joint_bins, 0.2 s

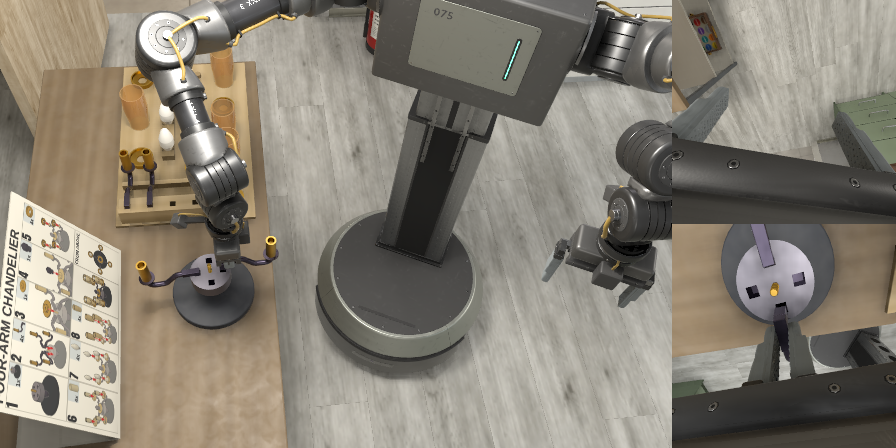R joints 91 39 -116 95 -65 -2 25, 524 -327 145, 0 -1 -100, -87 -50 0, 11. L joints 134 34 -124 105 -75 32 155, 506 291 444, 0 0 -100, 0 100 0, 110. Torso joints 893. Base. Camera 1109 33 1369, -52 -13 -85, -34 94 6

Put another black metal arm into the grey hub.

128 128 128 128 128 128 128 1 128 128 128 128 128 128 128 255 128 128 128 128
